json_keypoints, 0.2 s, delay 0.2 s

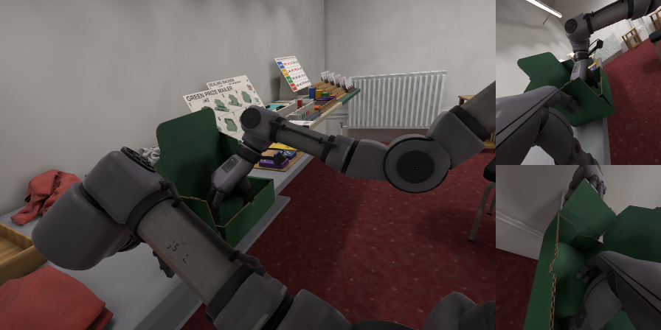R 647 -61 798, 14 -5 -99, 42 91 2, 66, tips 15 7 124, 24 88 125, 5 88 125, -11 41 64, -27 38 58. L 603 144 848, 15 -29 -94, -43 84 -33, 85, tips 15 2 125, 25 -95 127, 5 -101 125, -11 -40 66, -27 -38 59. Base. Camera 230 396 1150, 57 -74 -36, -81 -57 -11
{"right": {"points": [630.4, -54.8, 916.5, 629.3, -99.6, 797.1, 665.7, -21.7, 798.5], "thumb": [14.5, 6.7, 124.2], "index": [24.2, 87.7, 125.0], "middle": [5.0, 87.7, 124.9], "ring": [-11.4, 40.7, 64.0], "little": [-27.1, 37.7, 57.9]}, "left": {"points": [584.2, 179.3, 961.6, 580.0, 188.0, 831.0, 625.2, 99.9, 865.9], "thumb": [15.1, 2.0, 124.7], "index": [24.9, -95.4, 126.8], "middle": [5.0, -100.8, 125.4], "ring": [-11.3, -40.0, 65.9], "little": [-27.0, -37.6, 59.4]}, "base": [0.0, 0.0, 0.000]}

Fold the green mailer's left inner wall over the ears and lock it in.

{"right": {"points": [626.5, -57.3, 904.8, 625.2, -100.8, 785.0, 661.1, -23.0, 787.1], "thumb": [15.4, 6.6, 123.7], "index": [24.2, 87.9, 125.2], "middle": [5.0, 87.1, 124.9], "ring": [-11.5, 40.8, 63.5], "little": [-27.1, 37.7, 58.0]}, "left": {"points": [598.4, 174.7, 983.9, 598.5, 174.0, 858.0, 616.3, 103.3, 881.7], "thumb": [15.1, -14.4, 124.8], "index": [23.6, -82.9, 125.7], "middle": [5.0, -83.7, 125.5], "ring": [-11.3, -39.7, 65.5], "little": [-26.9, -37.7, 59.4]}, "base": [0.0, -0.2, 0.000]}
